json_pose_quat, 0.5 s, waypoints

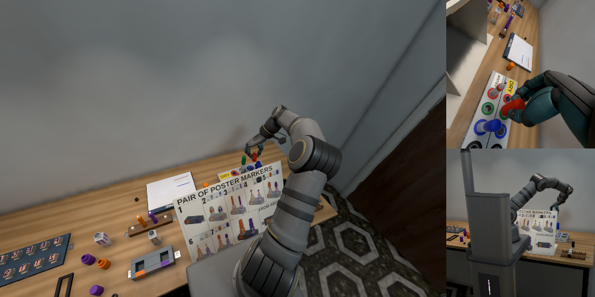R 462 -206 198, -10 -8 -99, 38 92 -11, 13, tips 12 25 104, 20 50 105, 6 51 105. Base. Camera 16 127 762, 67 -27 -69, -38 -93 0
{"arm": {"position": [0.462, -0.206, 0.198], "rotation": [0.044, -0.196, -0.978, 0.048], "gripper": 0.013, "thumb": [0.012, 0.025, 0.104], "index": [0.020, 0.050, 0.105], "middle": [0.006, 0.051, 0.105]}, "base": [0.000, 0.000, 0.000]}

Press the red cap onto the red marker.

{"arm": {"position": [0.455, -0.138, 0.188], "rotation": [0.001, -0.009, -1.000, 0.003], "gripper": 0.000, "thumb": [0.015, 0.042, 0.098], "index": [0.018, 0.040, 0.101], "middle": [0.005, 0.042, 0.101]}}
